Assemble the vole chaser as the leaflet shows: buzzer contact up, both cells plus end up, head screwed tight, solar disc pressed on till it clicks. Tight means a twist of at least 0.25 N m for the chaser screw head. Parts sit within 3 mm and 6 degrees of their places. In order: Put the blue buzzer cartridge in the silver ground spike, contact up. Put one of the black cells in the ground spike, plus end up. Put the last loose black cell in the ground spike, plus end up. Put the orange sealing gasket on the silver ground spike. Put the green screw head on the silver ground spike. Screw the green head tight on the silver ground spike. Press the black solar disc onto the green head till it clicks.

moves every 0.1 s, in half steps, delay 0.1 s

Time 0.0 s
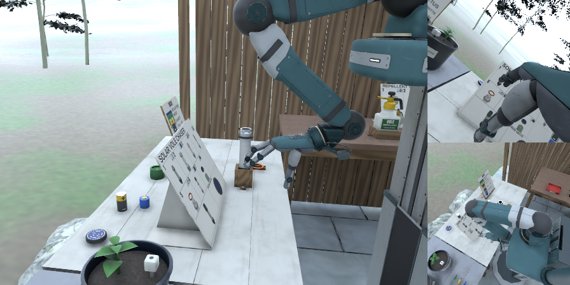C518 R536583442453588498412453504096t515488623i521606624m504606625e523487446

hold
R491502500496502497500
R477508498492504493500
R459514497487506486500
R443516496484508481500
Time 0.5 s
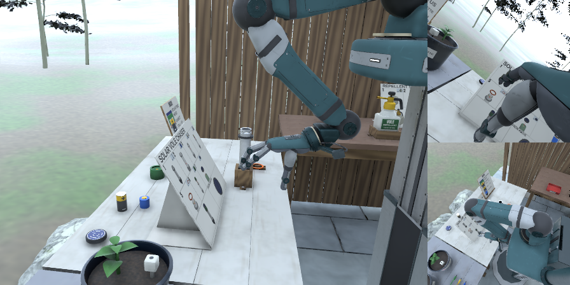C518 R532585442458591494409459509096t515488623i521606624m504606625e523481446

R435514493481512478500
R435512493477514475500
R438506492479514475500
R443500492480516476500
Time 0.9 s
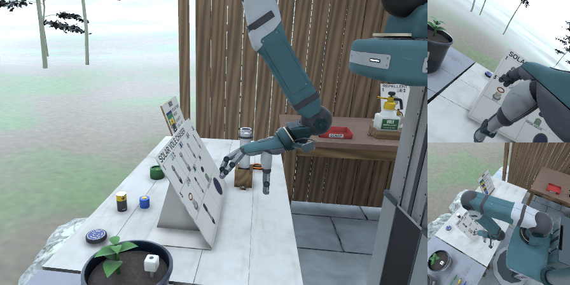C518 R518588439473595482405477523096t515488623i521606624m504606625e523465445

R452492492480516476500
R460482490480518476500
R468470489479520479500
R481460487479520479500
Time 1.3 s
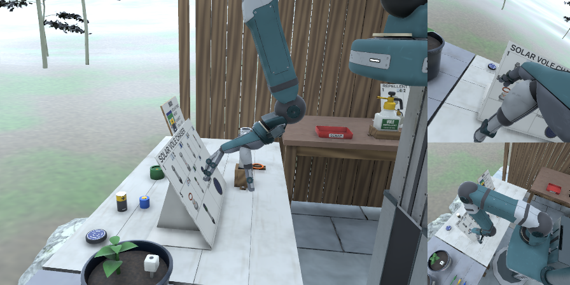C518 R510584437485594470407498538096t515488623i521606624m504606625e525451444

R490448485481520478500
R497440484482520480500
R503434483482522480500
R505430482482524480500
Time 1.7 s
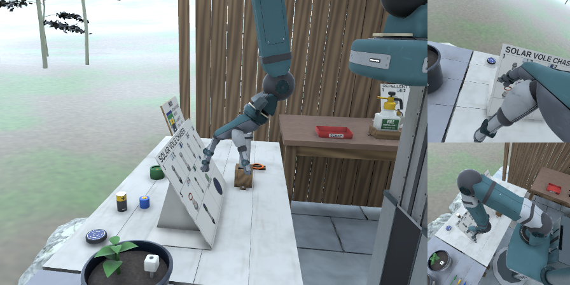C518 R509572433494591458416518551096t515488623i521606624m504606625e533432442

R508426480483524479500
R512424479484524481500
R514422478484524481500
R516420477486526480500
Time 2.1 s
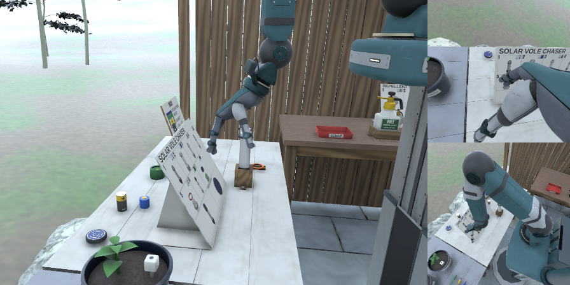C518 R511555428497585448431536562096t515488623i521606624m504606625e546414440

R517420479488524479500
R515422480489524481500
R513436481492520484500
R510454484495514489500
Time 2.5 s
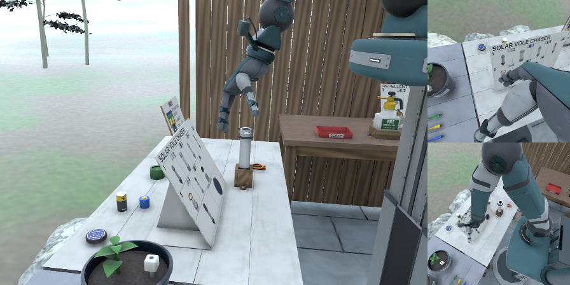C518 R515539424499581442448549570096t515488623i521606624m504606625e563400440

R504472489497508493500
hold
hold
hold
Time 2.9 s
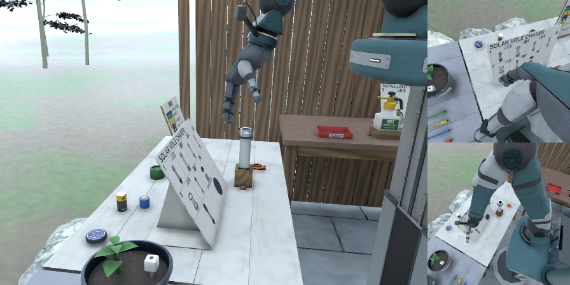C518 R516535423499581441453552571096t515488623i521606624m504606625e567398440

R502500499
R502500499
B500500497
B499500492
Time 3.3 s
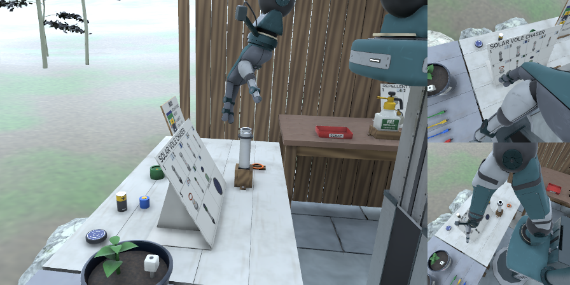C518 R516535423499581441453552571096t515488623i521606624m504606625e567398440

B498500486
B498500480
R501500502 B498500474
B497500469
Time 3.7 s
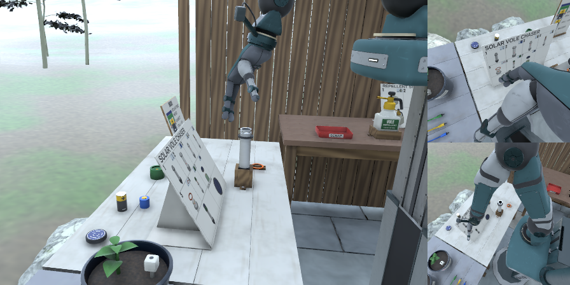C518 R515535429495581441457552574096t515488623i521606624m504606625e568398443

B497500465
B496500460
B496500455
B495500449
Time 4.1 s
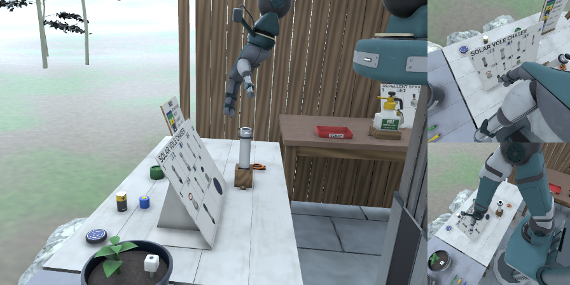C518 R516535441489581442466552578096t515488623i521606624m504606625e570398449

B495500445
R499500503 B494500441
B494500437
R501500502500500500500 B493500433
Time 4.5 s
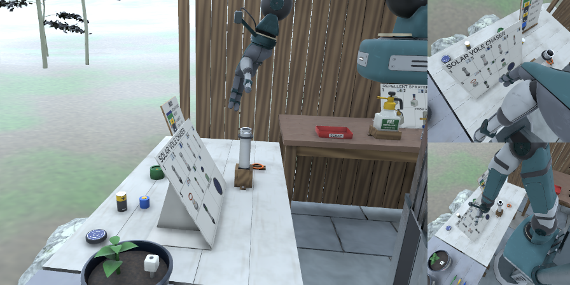C518 R519535460479581445480552583096t515488623i521606624m504606625e573398458

B493500430
B493500427
B493501424
B492501421
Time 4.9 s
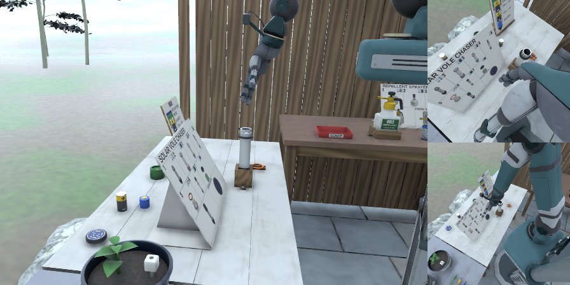C518 R528535482467581451499552586096t515488623i521606624m504606625e580398468

B492501419
B492501417
B492501416
B491501414
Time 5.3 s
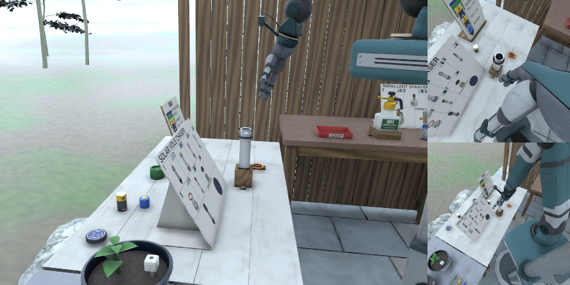C518 R543535504456581460520552583096t515488623i521606624m504606625e591398477

B491501413
B492501414
B492501414
B492501414
